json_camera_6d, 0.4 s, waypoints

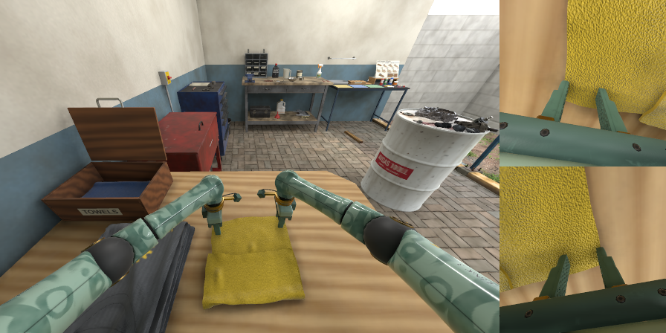R 122 218 682, -2 80 60, -1 -60 80, 40. L -125 237 659, -1 81 58, 13 58 -81, 40. Base. Head 0 36. Camera 1396, 0 -81 -59
{"right": {"position": [0.122, 0.218, 0.682], "rotation": [-1.000, -0.008, -0.024, -0.015, -0.598, 0.801], "gripper": 0.040}, "left": {"position": [-0.125, 0.237, 0.659], "rotation": [0.992, -0.069, 0.107, 0.127, 0.577, -0.807], "gripper": 0.040}, "base": [0.000, 0.000, 0.000], "head": [0.001, 0.630]}

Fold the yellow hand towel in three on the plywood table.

{"right": {"position": [0.122, 0.222, 0.683], "rotation": [-1.000, -0.006, -0.026, -0.017, -0.599, 0.800], "gripper": 0.033}, "left": {"position": [-0.125, 0.241, 0.660], "rotation": [0.992, -0.070, 0.107, 0.127, 0.578, -0.806], "gripper": 0.033}, "base": [0.000, 0.000, 0.000], "head": [0.001, 0.630]}
